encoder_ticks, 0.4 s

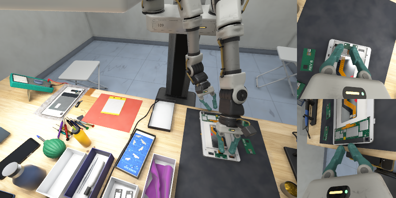R joints -40 77 4 86 0 -35 -150, 455 202 27, 56 55 -62, 31 -83 -45, 8. L joints -10 82 -24 69 136 11 65, 651 246 35, 63 11 -77, 10 -99 -6, 15. Torso joints 711. Camera 915 63 513, -65 -24 -72, -29 96 -5
1590,2927,2096,3028,2052,1646,339,8,1933,2977,1780,2832,3594,2177,2793,15,711

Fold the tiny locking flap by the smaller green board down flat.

1555,2947,2062,2978,2055,1674,380,9,1962,3015,1803,2763,3567,2151,2802,15,710
